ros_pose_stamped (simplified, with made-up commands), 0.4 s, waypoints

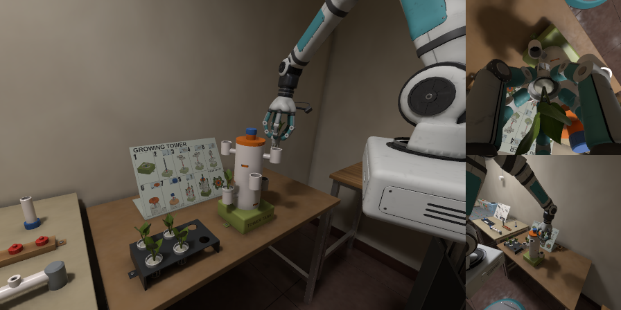R 461 -240 1086, 5 13 -99, 47 87 14, 39, tips 0 -26 146, 26 -8 147, 17 23 146, -17 22 146, -25 -8 146. Base. Camera 199 564 1254, 47 -83 -30, -86 -51 5
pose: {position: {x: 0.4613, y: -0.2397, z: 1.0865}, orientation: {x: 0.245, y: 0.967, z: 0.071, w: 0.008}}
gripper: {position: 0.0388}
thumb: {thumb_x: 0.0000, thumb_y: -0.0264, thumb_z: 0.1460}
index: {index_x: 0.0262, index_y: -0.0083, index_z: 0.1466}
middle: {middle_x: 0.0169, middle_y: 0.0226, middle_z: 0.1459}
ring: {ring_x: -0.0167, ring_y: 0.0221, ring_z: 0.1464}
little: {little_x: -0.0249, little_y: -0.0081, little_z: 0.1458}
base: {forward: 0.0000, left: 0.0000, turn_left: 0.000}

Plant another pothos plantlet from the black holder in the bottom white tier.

pose: {position: {x: 0.4896, y: -0.2373, z: 0.9633}, orientation: {x: 0.178, y: 0.981, z: 0.074, w: 0.013}}
gripper: {position: 0.0242}
thumb: {thumb_x: 0.0000, thumb_y: -0.0187, thumb_z: 0.1433}
index: {index_x: 0.0135, index_y: -0.0043, index_z: 0.1409}
middle: {middle_x: 0.0082, middle_y: 0.0133, middle_z: 0.1403}
ring: {ring_x: -0.0057, ring_y: 0.0141, ring_z: 0.1404}
little: {little_x: -0.0152, little_y: -0.0052, little_z: 0.1416}
